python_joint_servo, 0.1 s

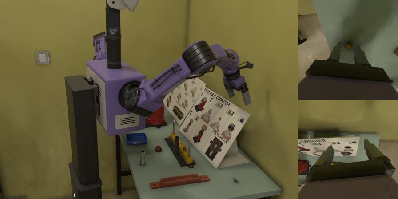R joints 152 39 34 106 96 63 27, 568 -229 334, 44 1 -90, 3 -100 0, 94. L joints 155 61 -40 88 134 40 15, 301 650 28, 0 0 -100, 89 -46 0, 42. Torso joints 841. Base. Camera -346 -1210 814, 40 84 -36, 91 -42 1
right.servo_j([2.650, 0.676, 0.588, 1.849, 1.672, 1.105, 0.471])
right.gripper.move(0.094)
left.servo_j([2.697, 1.067, -0.699, 1.535, 2.341, 0.706, 0.269])
left.gripper.move(0.042)
torso.move(0.841)
base.move(0.000, 0.000, 0.000)

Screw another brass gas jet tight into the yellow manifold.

left.servo_j([2.661, 1.095, -0.667, 1.516, 2.324, 0.690, 0.285])
